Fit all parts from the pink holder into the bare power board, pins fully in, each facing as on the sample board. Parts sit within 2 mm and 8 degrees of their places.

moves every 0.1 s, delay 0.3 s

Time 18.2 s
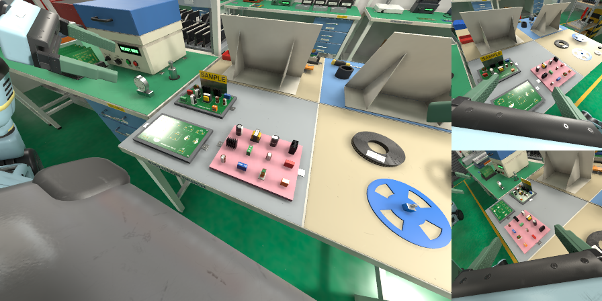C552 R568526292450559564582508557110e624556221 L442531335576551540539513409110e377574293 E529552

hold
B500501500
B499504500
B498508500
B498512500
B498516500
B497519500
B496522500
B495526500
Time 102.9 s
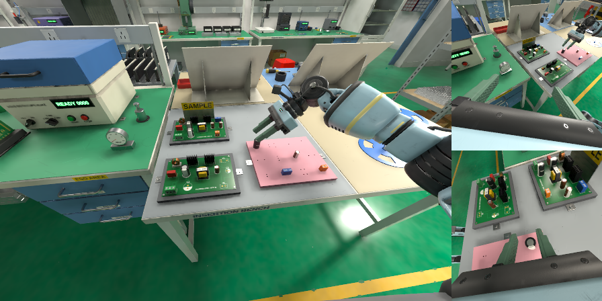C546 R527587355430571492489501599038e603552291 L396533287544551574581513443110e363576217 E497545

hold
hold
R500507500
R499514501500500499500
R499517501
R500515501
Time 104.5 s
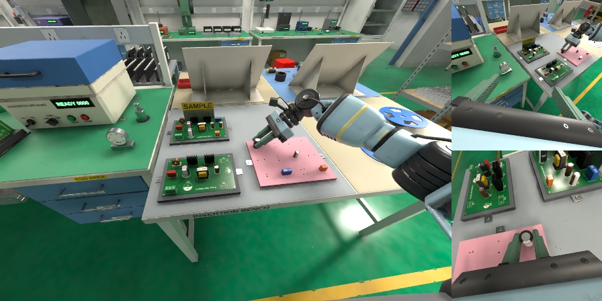C545 R527597355430571490487501599024e600556292 L396533287544551574581513443110e363576217 E497545

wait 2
R500489500
R498476499500501500500
R490463494500507500500
R482460488500513500500
R473471483501520500500e521482490
R467487479500524500500e518476491
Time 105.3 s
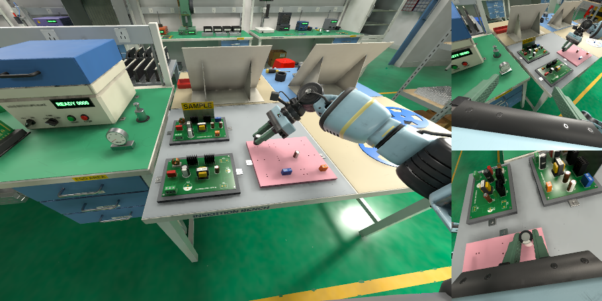C545 R526590355430571492489501599023e601554292 L396533287544551574581513443110e363576217 E497545

R467495478500525501500e512469494
R471498480500522501500e505468497
R475499482500519501500e495471502
R477500483499518500500e491477504
R477500483499518500500
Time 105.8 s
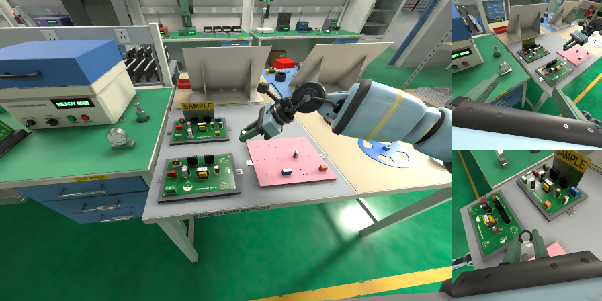C545 R511580345433572520528500596023e610542288 L396533287544551574581513443110e364576217 E497545

R476500483500519500500
R476500483500519500500
R476500483500520500500
R473500480499523500500
R467500475500527501500e445496519
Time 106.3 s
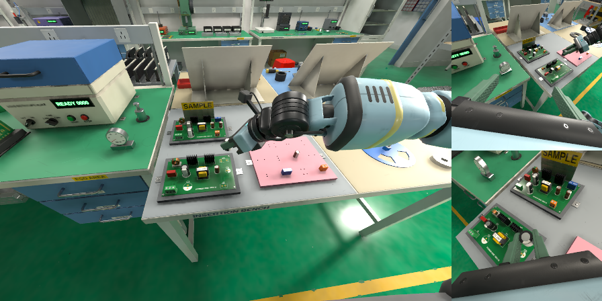C545 R498580335443572541558500581023e604530290 L396532287544551574581513443110e363576217 E497545

R462500471500531501500
R459503467500534500500
R461508468500533500500
R471519474500525500500
R482527483500516500500e454516496
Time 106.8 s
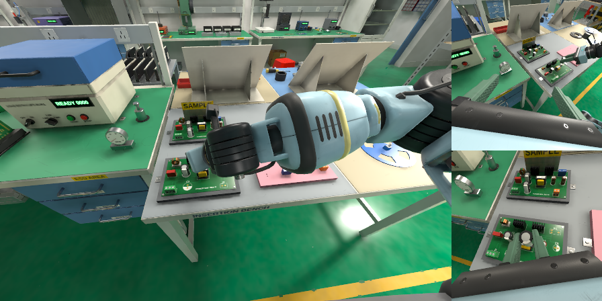C545 R481579322468572562589500545023e579528299 L396532287544551574581513443110e363575217 E497545

R493525493500508500500e477512497
R498519498
R500512500
R500507500
R500503500
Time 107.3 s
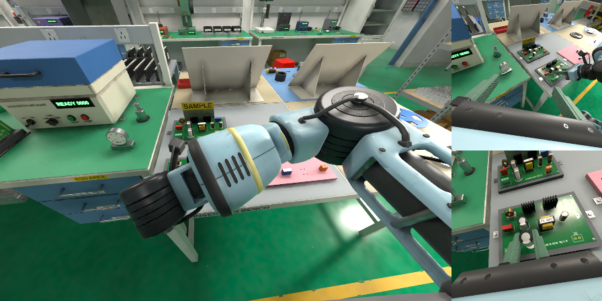C545 R470590312491571570599500513023e547535299 L396533287544551574581513443110e363576217 E497545

R500502500
R500501500
hold
hold
hold
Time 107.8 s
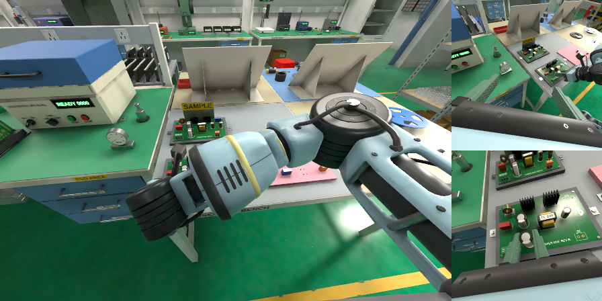C545 R470593312491571569599500513023e547537299 L396533287544551574581513443110e364576217 E497545

hold
R501501500
R501502500
R501503500
R500503500
R500502500
R500502499
R500503499
R500504500
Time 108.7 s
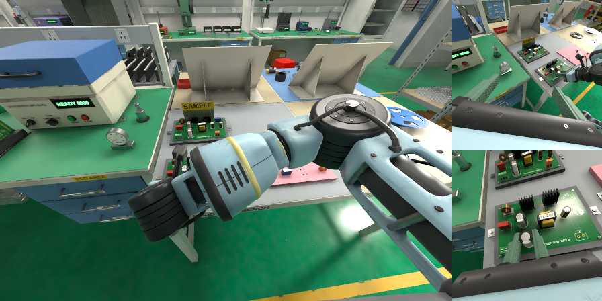C545 R471595312491571569599500513023e547538299 L396533287544551574581513443110e364576217 E497545

R500505500
R500505500
R500503500
hold
hold
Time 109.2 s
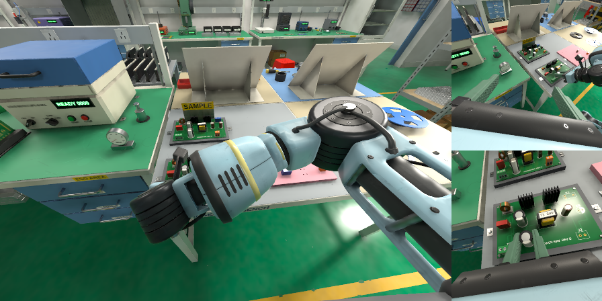C545 R471596312491571569599500513023e547539299 L396533287544551574581513443110e364576217 E497545

R500503500499500500510
R500503500499500500507
hold
hold
hold
hold
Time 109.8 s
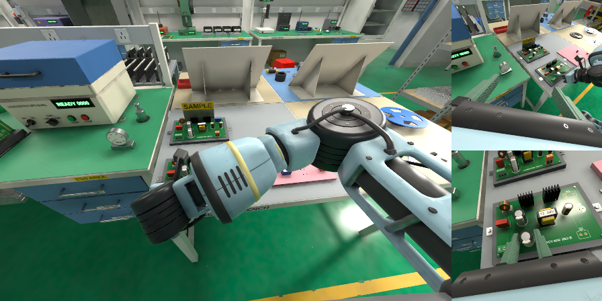C545 R471597312491572569599500513030e547539299 L396533287544551574581513443110e364576217 E497545

R500488500
R503475501500501500500
R517466503498509500500
R534466505496518500495e516478501
R549478508494526500500e520468499 Le500501500
R560491509492532501500e524459496
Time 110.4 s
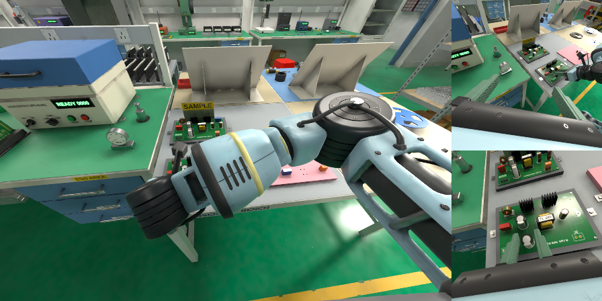C545 R472590312492572569599500511030e548537299 L396533287544551574581513443110e364576217 E497545

R564499509492535502500e529468496
R565500509492536503500e533478496
R565502508492536504500e538490497
R564501508493536504500e541490495
R563502508494536505500e542490492
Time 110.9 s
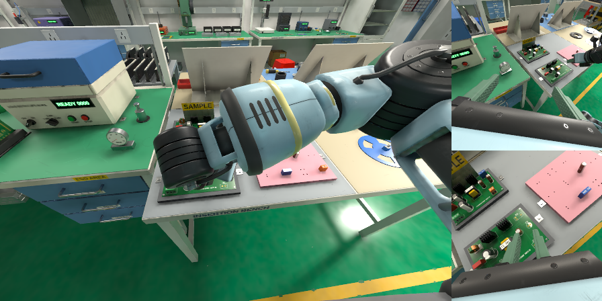C545 R500583317524580555591501459025e560521299 L396533287544551574581513443110e364576217 E497545

R561501508495536506500e545497491
R559503507495535507500e547505490
R555508507496533507500
R543517506498526505500
R529524504499517503500
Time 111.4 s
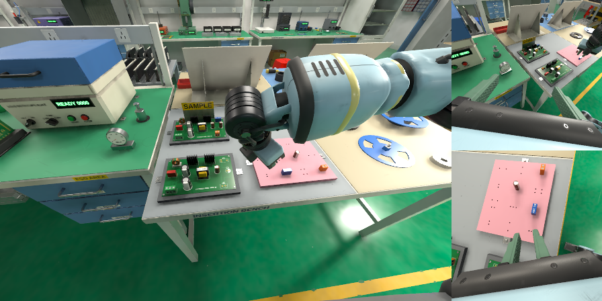C545 R534583322542588522546500411025e582516295 L396533287544551574581513443110e364576217 E497545

R514523502500508502500
R504518500
R500510500
hold
hold
